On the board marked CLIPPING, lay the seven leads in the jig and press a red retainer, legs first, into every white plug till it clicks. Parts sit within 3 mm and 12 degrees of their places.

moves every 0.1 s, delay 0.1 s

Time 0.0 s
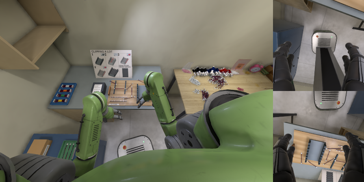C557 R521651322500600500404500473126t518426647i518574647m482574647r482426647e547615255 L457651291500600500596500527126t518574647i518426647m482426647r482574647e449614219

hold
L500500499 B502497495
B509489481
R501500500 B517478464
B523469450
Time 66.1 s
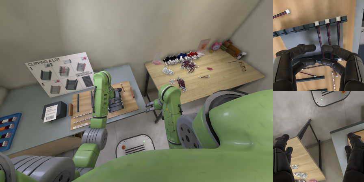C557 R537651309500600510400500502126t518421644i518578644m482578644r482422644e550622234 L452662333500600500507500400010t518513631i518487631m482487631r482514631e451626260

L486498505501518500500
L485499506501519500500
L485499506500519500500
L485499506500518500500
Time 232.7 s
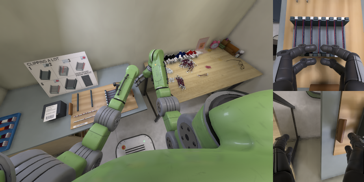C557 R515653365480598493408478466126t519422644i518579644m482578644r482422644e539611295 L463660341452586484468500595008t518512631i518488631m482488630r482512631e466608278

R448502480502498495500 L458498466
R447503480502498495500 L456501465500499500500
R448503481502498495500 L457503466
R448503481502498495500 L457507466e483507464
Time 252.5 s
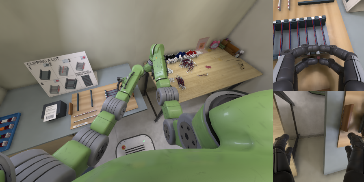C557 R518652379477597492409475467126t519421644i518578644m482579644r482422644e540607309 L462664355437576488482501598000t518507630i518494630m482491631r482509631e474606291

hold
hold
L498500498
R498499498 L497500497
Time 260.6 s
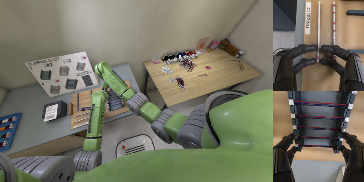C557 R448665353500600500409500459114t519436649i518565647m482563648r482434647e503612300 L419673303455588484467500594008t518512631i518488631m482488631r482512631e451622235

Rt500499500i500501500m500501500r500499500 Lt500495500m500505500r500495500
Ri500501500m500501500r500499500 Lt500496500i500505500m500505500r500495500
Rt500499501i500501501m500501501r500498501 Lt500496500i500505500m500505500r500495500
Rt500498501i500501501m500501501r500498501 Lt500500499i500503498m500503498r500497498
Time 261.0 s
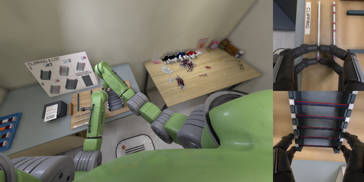C557 R448665353500600500409500458119t519434648i518568647m482566647r482432647e503612300 L419673303455588484467500594000t518507631i518493631m482491632r482508632e450622235

Rt500495500i500504501m500505501r500496501 Lm500504497r500497497
Rt500490496i500510497m500511497r500491497
R501498499t500491496i500508497
R501492499 Li500501499m500503497
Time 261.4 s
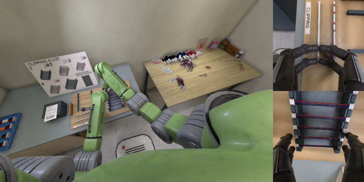C557 R448665353500600500409500458126t519426647i518575646m482574647r482425646e503612300 L419673303455588484467500594000t518508630i518494630m482492631r482509631e450622235

R502485500
R511481502t499499499 L501493500
R523482506m500501499 L503485502
R536487510500500501500 L509480510
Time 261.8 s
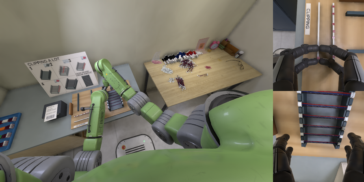C557 R452659354500600500409500458126t519422645i518578644m482578645r482422644e504610300 L419671303455588484467500594000t518507630i518494630m482492630r482509631e451622236

R546493514499501502500 L516478519t500499499i500502498m500504498r500495497
R551496516498501503500e515504502 L524481529500501501500t500497498i500505497m500507496r500492495e503492532
R551496516498502504500 L529486537500502501500t500499500i500501500m500503499r500496498
R551497515498502505500 L531489541499503503500i500501500
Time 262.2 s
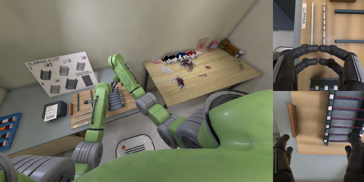C557 R470656361496600499409496459126t518422644i518578644m482578644r482422644e514612300 L426663313454587485468500595000t518507629i518494629m482491630r482509631e451618244

R551497515498502505500 L531490541499504504500
R551497515498502505500 L532493540500505505500i500501499m500504498
R551496515498502505500 L533496540500505505500
R551496515497502504500 L533497540500505505500
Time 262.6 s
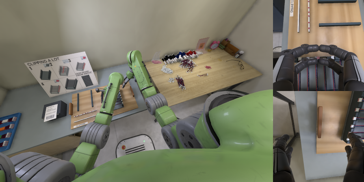C557 R492655368487599496408487462126t518422644i518578644m482579644r482422644e526614301 L439660331447583485473500596000t518507630i518494630m482491631r482508631e456613262

R549497515497502504500 L532498540500505505500
R545497513498503505500 L532499540500505505500
R539497511498502505500e519486507 L532500540499505504500e514496522
R530497508498502503500 L529501537500504503500e524485541
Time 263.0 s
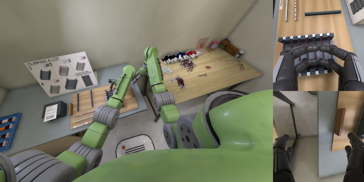C557 R512654374479598493408478466126t518422644i518578644m482579644r482422644e536612304 L453659349439578487480500598000t518507630i518494630m482491631r482508631e466608281

R521498505499501502500 L526503533500502502500
R510498502 L515508521
R502498500 L503514508
L496513500
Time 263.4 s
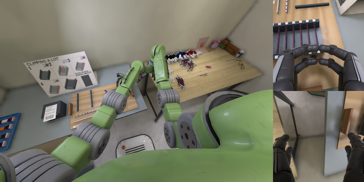C557 R519653376476597492409475467126t518422644i518578644m482579644r482422644e540608306 L461661360436576488482501598000t518507630i518494630m482491631r482508631e474601296

L495507498501501499500
L496503498
hold
hold
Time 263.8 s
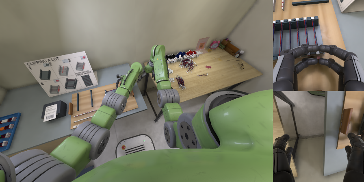C557 R519652377477597492409475467126t518422644i518578644m482579644r482422644e541608306 L460664361437576489483500598000t518507630i518494630m482491631r482508631e474603296

hold
hold
R499499498
L499499497
R498499497 L498499497
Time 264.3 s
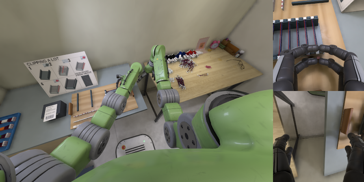C557 R519652376477597492409475467126t518422644i518578644m482579644r482422644e541608306 L460664361437577489483500599000t518507630i518494630m482491631r482508631e474603296

hold
R498499498 L498499498
hold
hold
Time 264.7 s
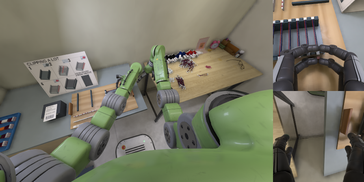C557 R519652376477597492409475467126t518422644i518578644m482579644r482422644e541608306 L460664361437577489483500599000t518507630i518494630m482491631r482508631e473604296

L498499498503500501500
L497499498505500502500
L496499497
L497499497
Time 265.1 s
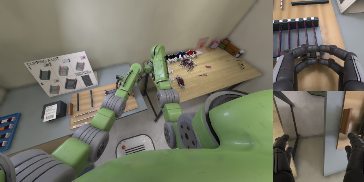C557 R519652376477597492409475467126t518422644i518578644m482579644r482422644e541608306 L459664360436576492483496598000t518507630i518494630m482491631r482508631e473606293

L498499498501500500500
L498500498
hold
L499499497
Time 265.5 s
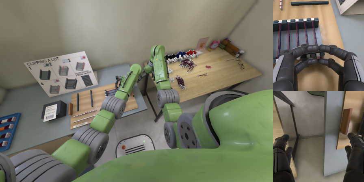C557 R519652376477597492409475467126t518422644i518578644m482579644r482422644e541608306 L458664360435576493483495598000t518507630i518494630m482491631r482508631e473607292

hold
hold
hold
hold
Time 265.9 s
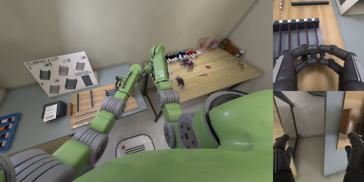C557 R519652376477597492409475467126t518422644i518578644m482579644r482422644e541608306 L458664360435576493483495598000t518507630i518494630m482491631r482508631e472607292

L498499498501496495500
L497499497503492491500
L496500497503490489500
L496500498503490489500
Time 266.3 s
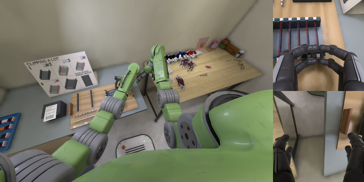C557 R519652376477597492409475467126t518422644i518578644m482579644r482422644e540608306 L458664359441580491477494597000t518507630i518494630m482491631r482509631e470607292

L498499498501493493500
L499499498
L499499498500500499500
hold
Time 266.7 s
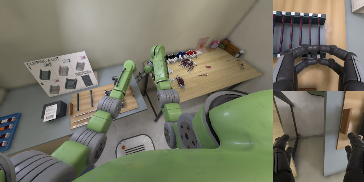C557 R519652376477597492409475467126t518422644i518578644m482579644r482422644e541608306 L458664359450586487467495594000t518507630i518494630m482491631r482509631e468607293

hold
hold
hold
Lt500500499i500501499m500503498r500497498
